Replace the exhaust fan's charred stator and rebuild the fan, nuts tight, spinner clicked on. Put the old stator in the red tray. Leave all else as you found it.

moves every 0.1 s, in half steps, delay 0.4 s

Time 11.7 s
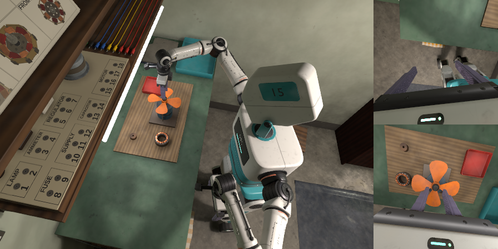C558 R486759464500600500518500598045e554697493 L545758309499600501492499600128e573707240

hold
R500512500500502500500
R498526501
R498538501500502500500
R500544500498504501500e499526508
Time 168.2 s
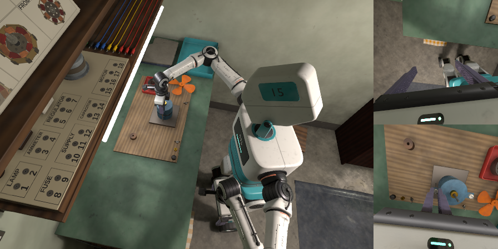C558 R482782449500600500518500598014e545710490 L546758306500600500492500600128e575708239

hold
hold
hold
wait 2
R500492500
R500476500
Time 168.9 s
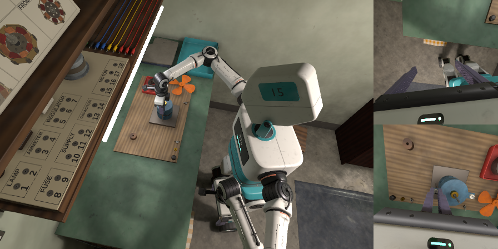C558 R482782449500600500519500598028e545710490 L546758306500600500492500600128e575708239

R501456502500512500500
R504436505500530500500
R510430512500540500500
R519438521500544500500
R529454530500548500500
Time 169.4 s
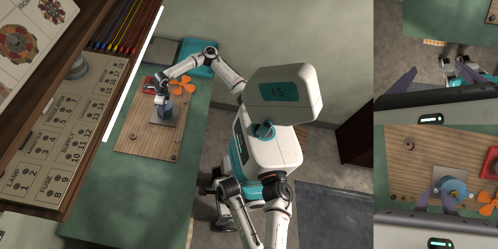C558 R482778449500600500521500598036e545709490 L546758306500600500492500600128e575708239

R537470537500550500500e536494522
R543490545499556498500e547504529
R554512554500566497500
R558530559502576499500
R555540559500580500500
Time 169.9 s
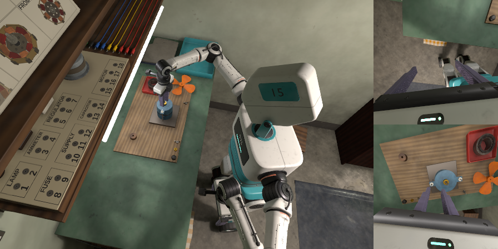C558 R487763454499600500558501582036e553705494 L546758306500600500492500600128e575708239

R552548556500582500500
R551554551499584498500
R547560549499584498500
R546566548502584499500
R545572546502582499500
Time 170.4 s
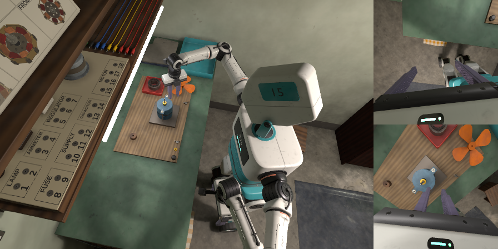C558 R502769469499600500596501526036e570715504 L547758306500600500492500600128e575708239

R542578543500578500500
R534578537500568500500
R527572527500554500500e534522498
R517560517500540500500
R508542509500526500500
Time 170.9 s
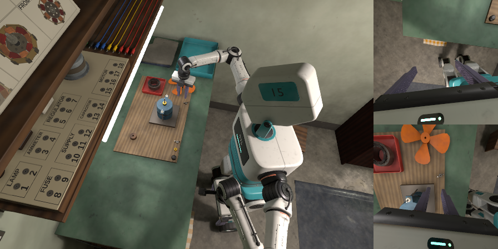C558 R515787483500600500586500449036e587724508 L546758306500600500492500600128e575708239

R505526503500514500500
hold
R500502500
hold
hold
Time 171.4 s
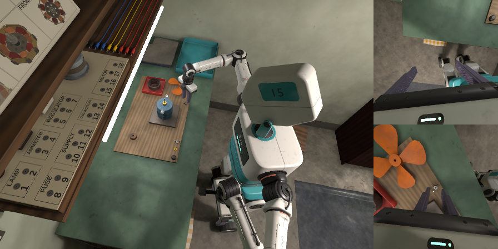C558 R520803488500600500559500419036e592727508 L546758306500600500492500600128e575708239

R500510500
R500520500
R500528500
R498530501
R500528500
R500520500
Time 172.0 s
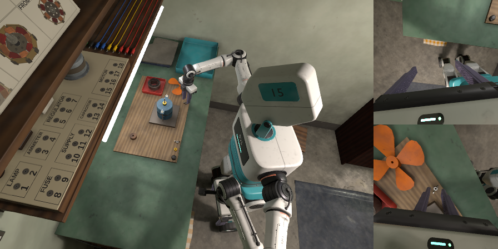C558 R520806488500600500558500419036e592727508 L547758306500600500492500600128e575708239

R500510500
hold
hold
R500500500500500500464
hold
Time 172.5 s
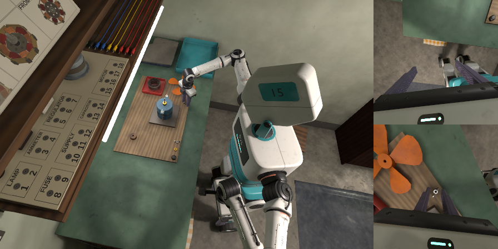C558 R520812489500600500558500419036e590727508 L546758306500600500492500600128e575708239

hold
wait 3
R500498500
R500488500
R500476500
R499458498
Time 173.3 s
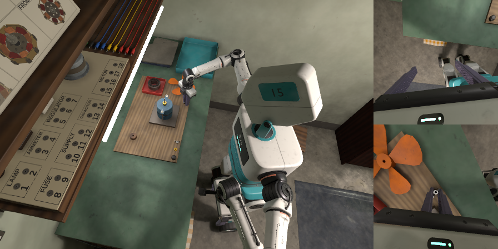C558 R520812488500600500558500419015e590727508 L546758306500600500492500600128e575708239

R495442497
R483426495
R473416491
R459416487
R446420484
